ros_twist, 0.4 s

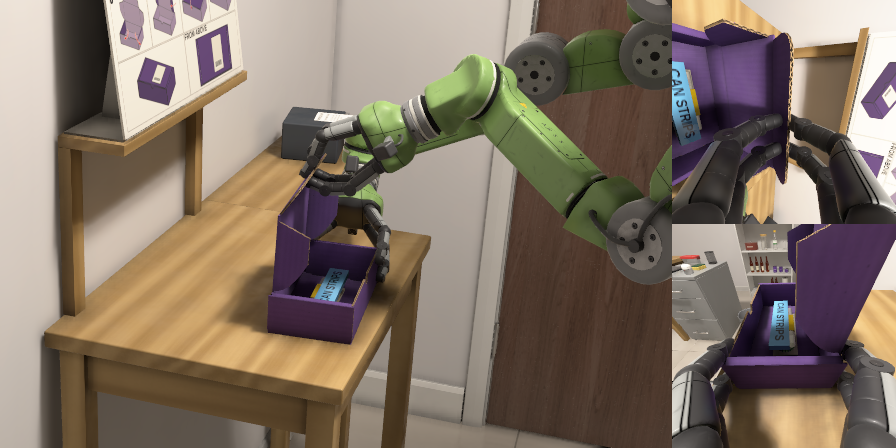R 474 -39 856, 1 91 -41, 100 -1 0, 106, tips 19 -61 148, 18 61 148, -18 61 148, -18 -62 148. L 505 33 1012, 85 0 -53, 53 0 85, 0, tips 18 5 145, 18 -9 146, -18 -9 145, -18 5 145. Base. Camera 246 1451 1498, 15 -92 -36, -98 -18 6

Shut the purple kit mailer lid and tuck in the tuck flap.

right_twist: {linear: {x: -0.001, y: 0.001, z: 0.002}, angular: {x: 0.00, y: 0.00, z: 0.00}}
right_gripper: {position: 0.091}
right_thumb: {thumb_x: 0.000, thumb_y: -0.001, thumb_z: -0.003}
right_index: {index_x: 0.000, index_y: 0.000, index_z: 0.000}
right_middle: {middle_x: 0.000, middle_y: -0.003, middle_z: 0.000}
right_ring: {ring_x: 0.000, ring_y: 0.000, ring_z: 0.000}
left_twist: {linear: {x: -0.086, y: -0.001, z: -0.063}, angular: {x: -0.01, y: -0.37, z: -0.01}}
left_gripper: {position: 0.000}
left_thumb: {thumb_x: 0.000, thumb_y: 0.023, thumb_z: 0.015}
left_index: {index_x: 0.000, index_y: -0.035, index_z: 0.026}
left_middle: {middle_x: 0.000, middle_y: -0.034, middle_z: 0.024}
left_ring: {ring_x: 0.000, ring_y: 0.031, ring_z: 0.028}
cmd_vel: {linear: {x: 0.000, y: 0.000}, angular: {z: 0.000}}
